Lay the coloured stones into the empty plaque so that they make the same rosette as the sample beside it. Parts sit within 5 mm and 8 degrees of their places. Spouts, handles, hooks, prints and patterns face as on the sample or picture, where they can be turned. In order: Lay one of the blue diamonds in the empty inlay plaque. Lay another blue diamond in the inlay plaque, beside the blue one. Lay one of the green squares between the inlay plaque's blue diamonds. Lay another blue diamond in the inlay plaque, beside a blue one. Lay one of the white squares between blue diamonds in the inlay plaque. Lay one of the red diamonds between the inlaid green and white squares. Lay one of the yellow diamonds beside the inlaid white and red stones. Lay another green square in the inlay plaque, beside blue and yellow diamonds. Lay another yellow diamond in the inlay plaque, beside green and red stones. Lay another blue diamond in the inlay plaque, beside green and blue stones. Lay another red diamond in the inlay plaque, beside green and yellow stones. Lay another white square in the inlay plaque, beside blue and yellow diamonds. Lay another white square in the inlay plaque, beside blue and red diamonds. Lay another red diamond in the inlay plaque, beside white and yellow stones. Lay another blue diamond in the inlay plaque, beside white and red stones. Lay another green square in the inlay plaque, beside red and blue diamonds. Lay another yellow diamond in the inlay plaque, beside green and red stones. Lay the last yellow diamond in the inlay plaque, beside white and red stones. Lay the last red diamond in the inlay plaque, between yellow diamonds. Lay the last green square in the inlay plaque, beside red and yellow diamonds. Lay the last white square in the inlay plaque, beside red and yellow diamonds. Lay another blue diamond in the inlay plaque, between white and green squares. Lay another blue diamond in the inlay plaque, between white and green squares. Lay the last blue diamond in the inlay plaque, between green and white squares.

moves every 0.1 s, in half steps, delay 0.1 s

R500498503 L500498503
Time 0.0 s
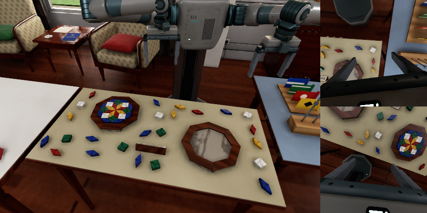C543 R502611449500600500400500495128e423558476 L620612428500600500600500505128e691558473

B504498499
B513491498
B525483496
B536475495
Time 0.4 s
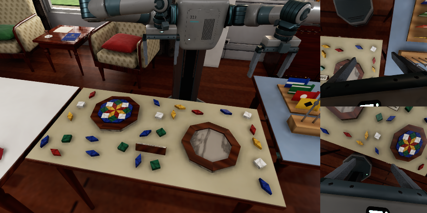C543 R501610447500600500400500496128e422558475 L618612425500600499600500504128e689558471

B544470493
B548467492
B547468492
B542471494
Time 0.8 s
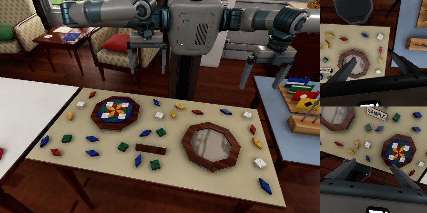C543 R485611427500600501400500498128e409558459 L602613403500600500600500502128e676558450

B533477495
B523484496
B511493498
hold
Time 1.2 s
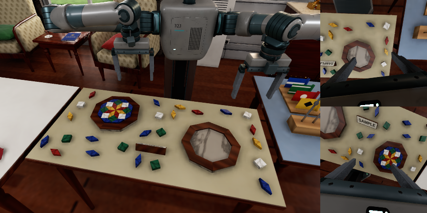C543 R474611415500600500400500499128e397558446 L591612389501600500600499501128e664558432

hold
hold
hold
hold
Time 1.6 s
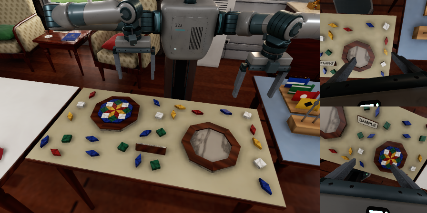C543 R475610416500600500400500499128e397558446 L592612390500600500600500501128e664558433

hold
hold
hold
hold
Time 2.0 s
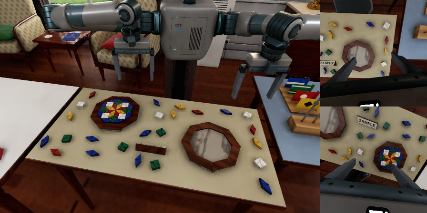C543 R475611415500600500400500499128e397558446 L592612389500600500600500501128e664558432

hold
hold
R501508488500498500460 L479508515500498500460
R503520472500498500460 L454518529500496500460
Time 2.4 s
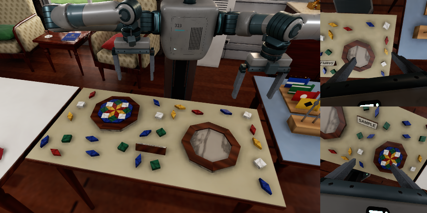C543 R475611415500600500400500499126e397558446 L592612389500600500600500501128e664558432

R504534451500496500460 L424534546500494500460
R504546436500496500460 L404544557500494500460
R506554428498496499470 L391552565500492500460e437508454
R505560425497496500500 L386556568500492503487e426508452
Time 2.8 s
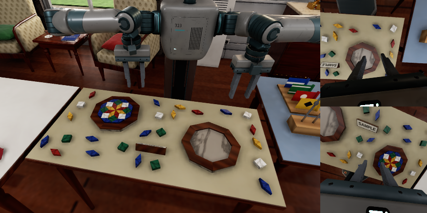C543 R476617407500600501400500497040e399561443 L580618396501600500600499504043e659559428

R505562425497496500500 L384560571500492503500
R505562425497494500500 L384562571502492501500
R506564423e527532466 L384562571502492501500
R505564422499494502500e531532463 L382562570502492501500
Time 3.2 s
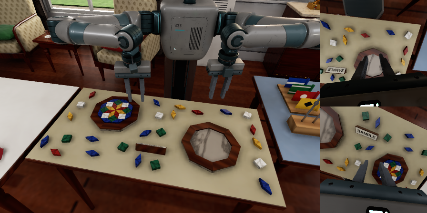C543 R476627395500600500400500495041e402566437 L561628407501600500600499509040e647560420

R506564423e534528463 L383562569
R506564423498494499500 L385562570499494502500
R506564423 L385562570499492502500
R506564423498496499500 L384562571499492502500
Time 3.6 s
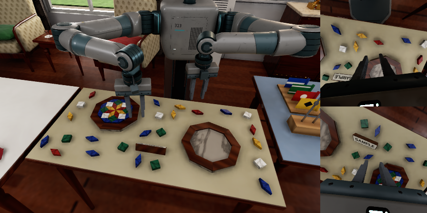C543 R477637382500600501400500492041e407571432 L542638417501600500599499513040e629564412

R506562423497496500500 L384560571500492503500
R508562424497494500500 L385562570502492501500e364540480
R508562424 L385560570502492501500e366538487
R509562423497494500500 L385560570499492502500
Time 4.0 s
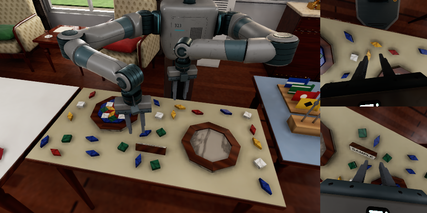C543 R478648370500600501401501489041e413577426 L523648428501600500599499517040e607569407

R506560423 L384558571499492502500
R506554423499496502500 L385552570499492502500
R505544432499496502500 L398544562
R507532443497496500500 L416532551500494503500
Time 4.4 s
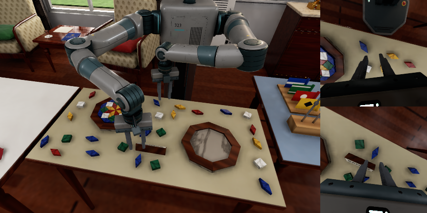C543 R479658357500600501401500486041e421582421 L505658438501600500598499522040e584576407

R506518465497496500500 L445520534
R506506482
hold
hold
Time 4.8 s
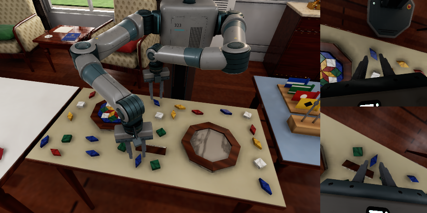C543 R480661351500600500401500484041e427585417 L496661444500600500597500524040e572579409

hold
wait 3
R502496504 L505496504
R502494504
hold
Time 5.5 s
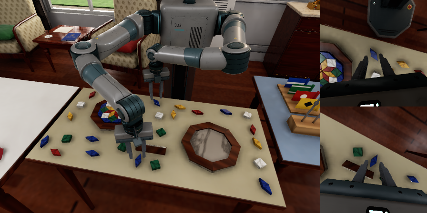C543 R480661351500600500401500484041e427585417 L495661444500600500597500524040e572580409

hold
hold
hold
L502516501
L502534501
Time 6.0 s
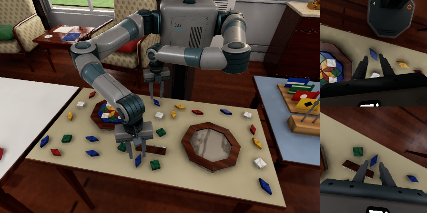C543 R480661351500600500401500485041e427585417 L496661444500600500597500524040e572579409

L502544501
L502540501
L500528503
L500518503
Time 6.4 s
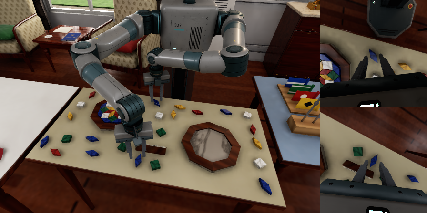C543 R480661351500600500401500485041e427585417 L496667444500600500597500524040e571583409

L502510501
hold
L502500501
L502498501500500500460
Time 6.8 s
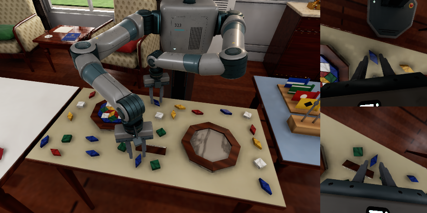C543 R480661351500600500401500484041e427585417 L496669444500600500597500524040e571585409

hold
hold
hold
L500494503
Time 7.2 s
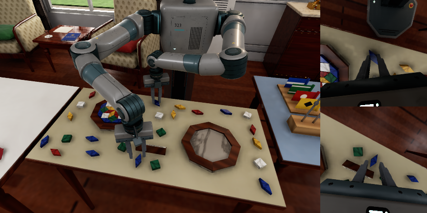C543 R480661351500600500401500484041e427585417 L496669444500600500597500524023e571585409

L502474501498498499500
L506454499498492499500
L513444489500480500500
L522446479500466500500
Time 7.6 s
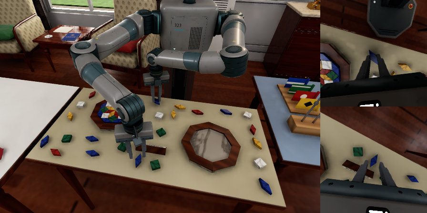C543 R480661351500600500401500484041e427585417 L496665443500600500597500526023e571583409

R503498502 L536456464500456500500
L548466451500450500500
L557474442500448500500
L561480436500448500500
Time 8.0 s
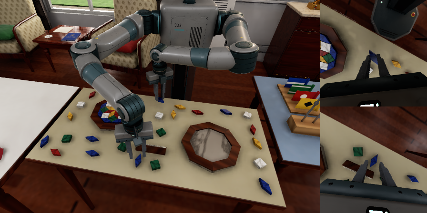C543 R480661351500600500401500485041e427585417 L501659437500600500588500548023e578578407

L567486432500448500500e582484493
Re505500496 L568492431500448500500e584490494
L568496431500448500500
L568498431498448499500
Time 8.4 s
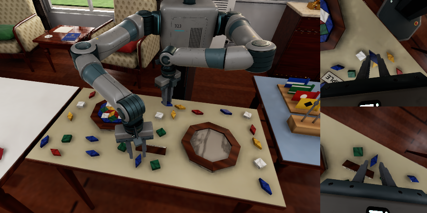C543 R480661351500600500401500485041e427584417 L513657425500600500568500574023e595576406

L568500431498448499500
L568498431498448499500
L566498429500446500500
L568498431500446500500
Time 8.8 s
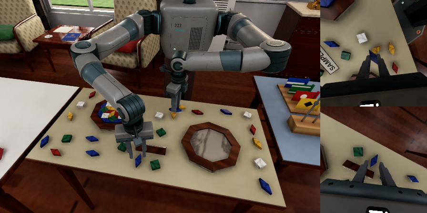C543 R480661351500600500401500485041e427584417 L522657415500600500547500588023e604576406

L568498431500446500500
L568498431498448499500
L568498431498448499500
L565498431498448499500
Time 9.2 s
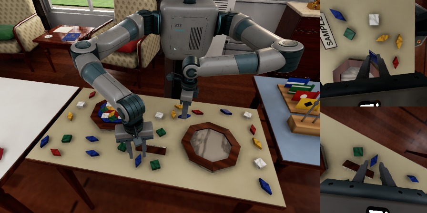C543 R480661351500600500401500484041e427584418 L534657402500600500515500599023e618576408

L564502433498448499500
L563508434500448500500
L556514444499450502500
L546516454499454502500e531510508
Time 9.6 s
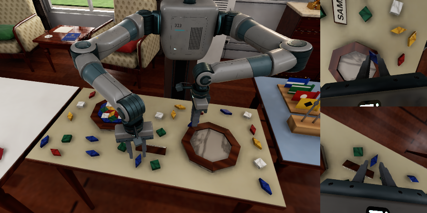C543 R480661351500600500401500484041e427584418 L543658393500600500489500599023e624577409

L531512471498468499500
hold
hold
hold
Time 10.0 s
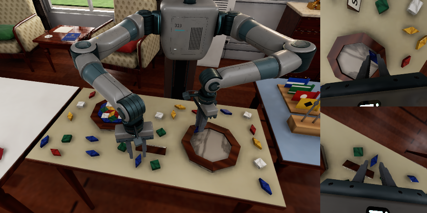C543 R480661351500600500401500484041e427584418 L548660388500600500473500596023e628577410

hold
R500512503 L502510501499500502500
R500526503 L500520500
R500536503 L499526502
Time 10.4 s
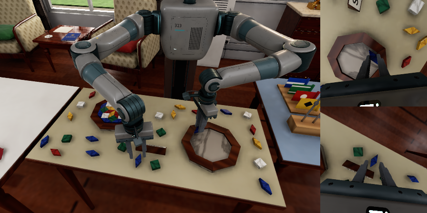C543 R480662351500600500401500485041e427584418 L548660387500600500472500596023e628577410

R502534501 L499524502
R502530501 L499518504
R500522503 L498514506
R500516503 L498510506
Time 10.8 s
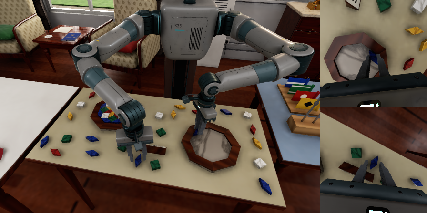C543 R480667351500600500401500484041e427587417 L547664387500600500472500596023e628580410

R500510503
hold
hold
hold
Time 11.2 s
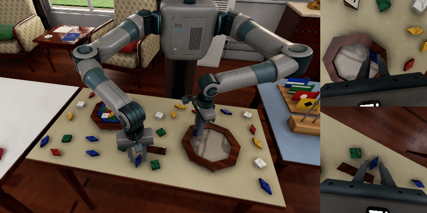C543 R480669351500600500401500484041e427589417 L547666388500600500472500596023e628581410

R502498501500502500460 L500498503500500500510
L500498503500500500507
hold
R502498501500500500500
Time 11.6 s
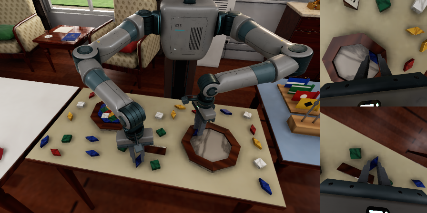C543 R480669351500600500401500485023e427589417 L547666388500600500472500596030e628581410

R503486502 L500486503
R505464504500498500500 L502464504500498500500
R514446508 L509450511500496500500
R529440514500496500500 L518450523500492500500
R555448523500494500500 L531458540502488501521
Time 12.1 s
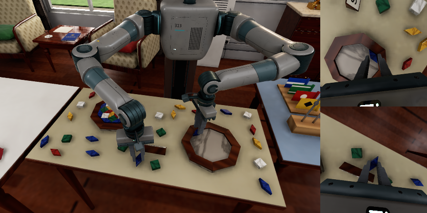C543 R480666351500600500401500485023e427587417 L547662388500600500472500596030e628579410

R583460533500494500500 L544466555502486501500
R604470541500494500500 L557476568500484500500
R619474547500494500500 L566484580500484500500e570482529
R627480550500494500500 L571490586500484500500
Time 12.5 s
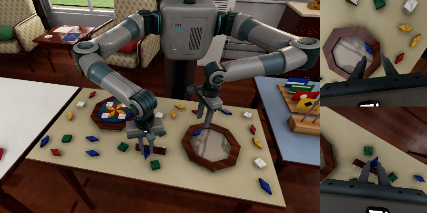C543 R491659355500600500402500482023e431584415 L553656396500600500465500594051e636575413

R628488551500492500500e574494470 L571494589500486500500
R630494552e580496469 L571498589503486500500
R630498552501492498500e586498471 L571498589503486500500
R628502551501494498500 L570498588503484500500
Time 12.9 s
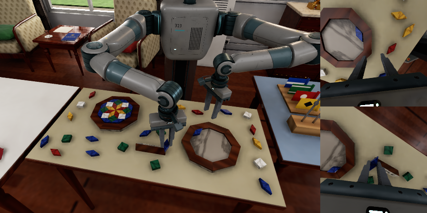C543 R514657364500600500403499478023e445582410 L565655411500600499456500590051e650573420

R625506549501492498500 L568498587501484498500
R615510546500494500500 L561498579501484498500
R598514539500494500500 L554498569501486498500
R570514529 L537498551500490500500
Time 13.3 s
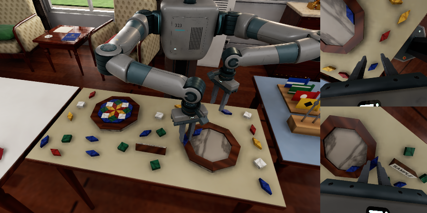C543 R532658371500600500403500474023e455582407 L575655423500600499449500586051e659573425

R541510518 L522498531
R517504510500498497500
L501500506501498498500
hold
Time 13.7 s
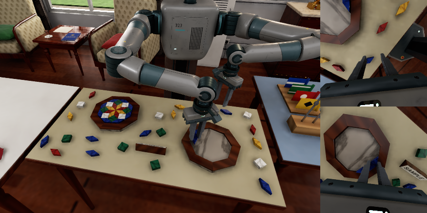C543 R541660374500600500404500473023e462584406 L580655429499600499446500584051e664574429

hold
hold
hold
R497498500 L496498502
R494498501
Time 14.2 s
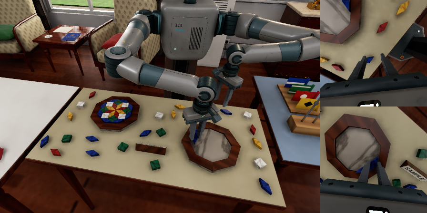C543 R541660375500600500404500472023e462584406 L580655429500600500445500584051e664574429

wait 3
R499498502
hold
R499500502
R499508502
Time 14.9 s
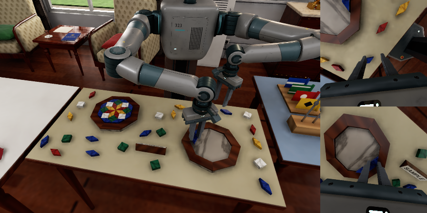C543 R541660374500600500404500472023e461584406 L580655429500600500445500584051e663574428

R499518502499500502500
R499524502
R496524502
R495520504
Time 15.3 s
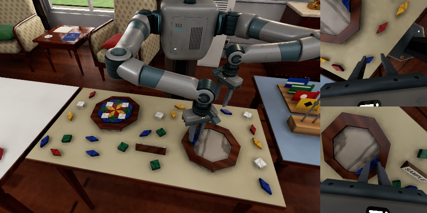C543 R541663374500600500404500472023e462585406 L580655429500600500445500584051e663574428

R492516504
R494510505
R495506504500500500510
R496502502500500500507
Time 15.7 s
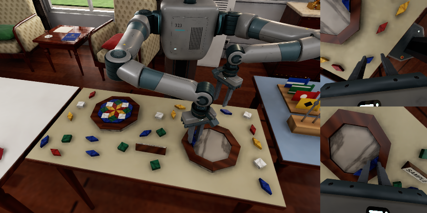C543 R540666375500600500404500472023e461587406 L580655429500600500445500584051e663574428

hold
hold
R498494503 L496498502
R496480502 L487498498
R490466503500502500500 L476500492
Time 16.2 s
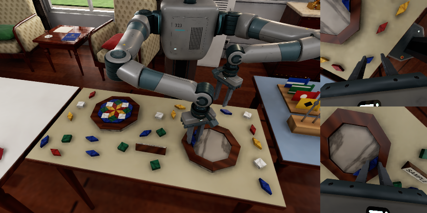C543 R539666375499600500404499472030e461587406 L580655429500600500445500584051e663574428

R472460502500508500500 L462500485
R449464502500512500510 L450502476
R419472503500516500500 L441502472
R391476500500516500500 L437502471e438498463
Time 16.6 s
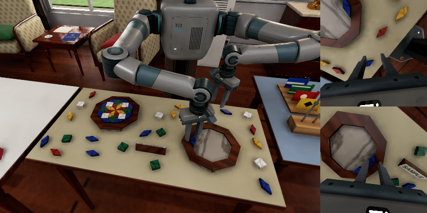C543 R536661375499600500403499475041e458584406 L575655427500600500445500584051e658574425

R370484502501518498500 L435504470
R356490501501518498500e379494541 L434504469
R349494504500518500500e378494550 L434502469
R347496503500518500500e381496555 L434502469
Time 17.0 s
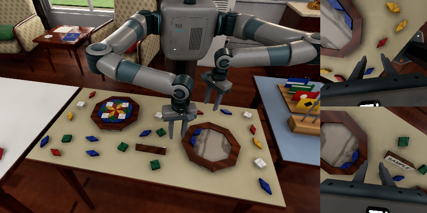C543 R517658374500600500401500485040e441583411 L565656421500600500445500584051e648574419

R347498503500518500500e388498559 L435504470
R346498502500518500500 L435504470
R346498502502518501500 L435504470
R346498502502518501500 L436502469
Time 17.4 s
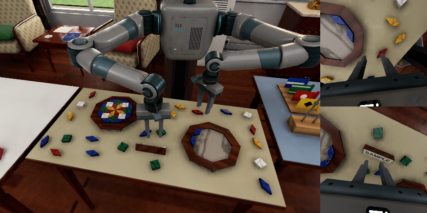C543 R493658374501600500400501495040e421582421 L555657416500600500445500584051e638575414

R347498503500518503500 L438502470
R347498503499518502500 L438502470
R347498503499518502500e425500569 L438504470
R347498503500518500500e431498568 L436504469
